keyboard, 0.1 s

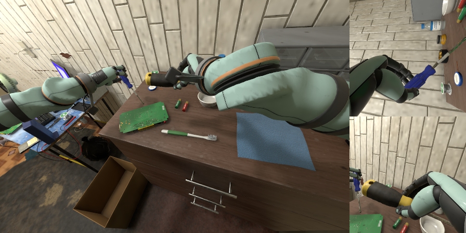R -17 184 299, -59 70 40, 22 -33 92, 20, tips 11 21 105, 17 53 105, 3 54 105. L -234 231 445, 14 54 83, -84 52 -19, 15, tips 12 -24 104, 18 -51 105, 3 -52 105. Camera 368, -10 73 67, 99 13 0

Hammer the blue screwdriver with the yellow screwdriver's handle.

R> d7 f10 w1 k2 e1 x15 L> d2 f5 w8 k3 q2 l1 x14
